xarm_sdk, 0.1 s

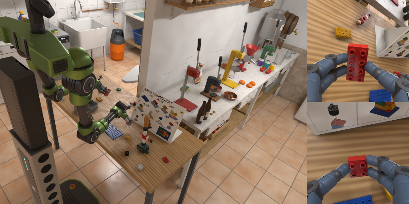R 560 -109 71, 43 -23 -87, -15 -97 18, 25, tips 0 -21 144, 12 21 146, -12 21 146. L 610 211 172, 51 -49 -71, -7 -85 53, 25, tips 0 19 144, 12 -23 146, -12 -23 146. Base. Camera -439 -1040 1259, 66 48 -58, 64 -75 12
right.set_servo_cartesian([560.3, -108.8, 71.4, 168.1, -26.9, -3.4])
right.set_gripper_position(167)
right.move_thumb(0.0, -20.9, 144.0)
right.move_index(11.5, 20.9, 146.4)
right.move_middle(-11.5, 21.0, 146.3)
left.set_servo_cartesian([609.5, 211.4, 171.6, 143.3, -27.7, 14.4])
left.set_gripper_position(168)
left.move_thumb(0.0, 18.9, 143.6)
left.move_index(11.5, -23.1, 145.9)
left.move_middle(-11.5, -23.1, 145.9)
base.move(0.0, 0.0, 0.0)

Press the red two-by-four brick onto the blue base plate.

right.set_servo_cartesian([524.4, -152.9, 107.0, 170.7, -37.7, -18.4])
right.set_gripper_position(66)
right.move_thumb(0.0, 9.9, 128.0)
right.move_index(11.5, -6.1, 134.4)
right.move_middle(-11.5, -5.1, 135.3)
left.set_servo_cartesian([609.9, 211.3, 171.4, 143.4, -27.7, 14.4])
left.set_gripper_position(68)
left.move_thumb(0.0, -8.2, 130.6)
left.move_index(11.5, 3.8, 135.0)
left.move_middle(-11.5, 3.8, 135.0)
